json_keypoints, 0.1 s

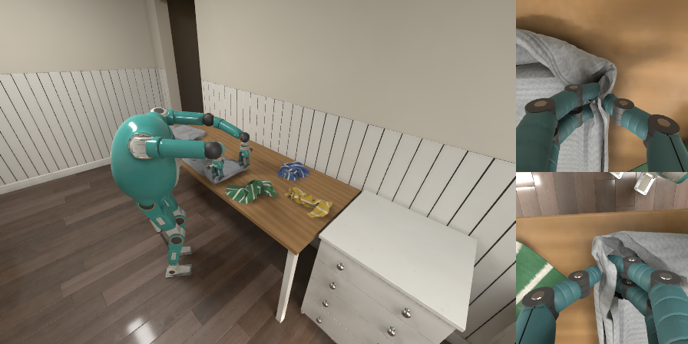R 376 -36 849, 1 -1 -100, -52 85 -1, 1, tips 0 -9 143, 12 10 145, -12 9 145. L 576 94 850, 0 -1 -100, 53 -85 1, 0, tips 0 7 143, 12 -9 146, -12 -9 146. Base. Camera 314 -1281 1666, 22 82 -52, 97 -23 5
{"right": {"points": [375.5, -35.0, 968.7, 381.7, -45.0, 848.8, 370.6, -27.0, 848.6], "thumb": [0.0, -8.6, 143.4], "index": [11.5, 10.1, 145.4], "middle": [-11.5, 9.2, 145.2]}, "left": {"points": [576.4, 95.2, 970.1, 581.7, 85.2, 850.2, 571.2, 102.2, 850.0], "thumb": [0.0, 7.0, 143.4], "index": [11.5, -8.7, 145.8], "middle": [-11.5, -9.0, 145.7]}, "base": [0.0, 0.0, 0.000]}

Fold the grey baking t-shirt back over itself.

{"right": {"points": [375.2, -34.9, 968.7, 381.3, -44.6, 848.8, 370.9, -27.6, 848.6], "thumb": [0.0, 7.1, 135.1], "index": [11.5, -2.9, 139.4], "middle": [-11.5, -3.6, 139.3]}, "left": {"points": [576.7, 95.3, 970.4, 582.1, 85.3, 850.5, 571.6, 102.3, 850.3], "thumb": [0.0, -5.0, 137.4], "index": [11.5, 2.3, 140.8], "middle": [-11.5, 2.0, 140.7]}, "base": [0.1, -0.1, 0.000]}
